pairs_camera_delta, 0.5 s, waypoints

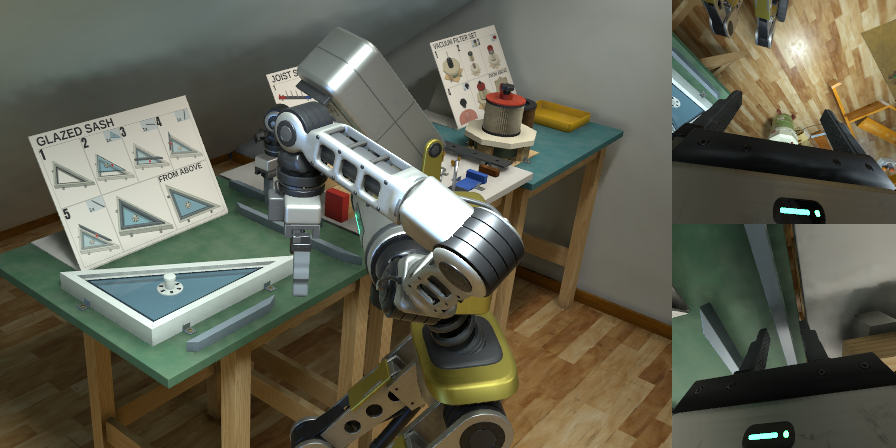R -150 -66 2080, -6 89 45, 64 -31 70, 42. L -53 59 1183, -6 89 45, 8 45 -89, 110. Base. Camera 906, 6 -89 -45

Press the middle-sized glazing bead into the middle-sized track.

R: position x=+0 y=+0 z=+1 grip=-42 | L: position x=+0 y=+0 z=+0
